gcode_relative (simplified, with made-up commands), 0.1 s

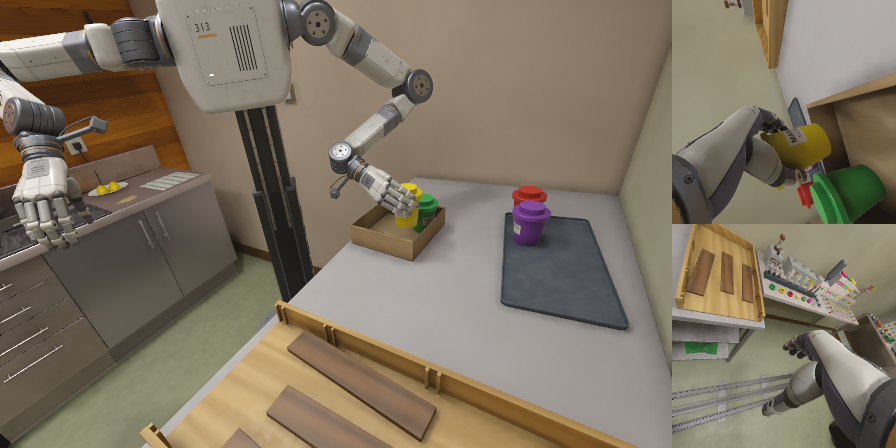R 431 -318 287, 1 0 -100, 97 26 0, 91, tips 15 -6 125, 21 100 126, 4 99 126, -13 100 122, -28 99 105. L 279 384 140, 7 84 -54, -100 10 2, 63, tips 21 -3 125, 22 -82 126, 4 -81 126, -13 -104 122, -28 -103 103. Base. Camera 1010 143 512, -88 5 -48, 13 98 -13

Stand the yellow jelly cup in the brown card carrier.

T1 G91 G1 X0.0 Y0.0 Z0.0 A0.0 B0.0 C0.0 S90.1
T2 G91 G1 X-2.5 Y2.2 Z-12.9 A0.0 B0.0 C0.0 S48.4
